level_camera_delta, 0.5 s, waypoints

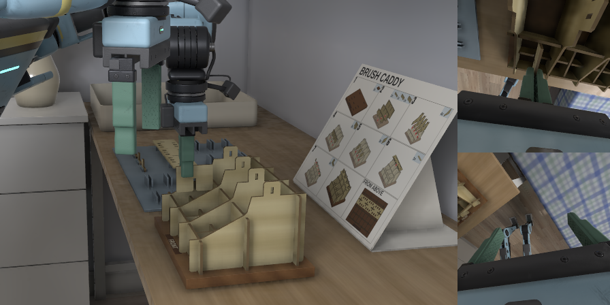R -93 158 733, 0 100 1, -10 1 -99, 110. L -67 317 1152, 0 100 1, 27 1 -96, 3. Base. Camera 1200, 0 24 97, 100 -2 0

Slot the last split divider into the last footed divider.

R500500500 L500552500500500500497 B500500500
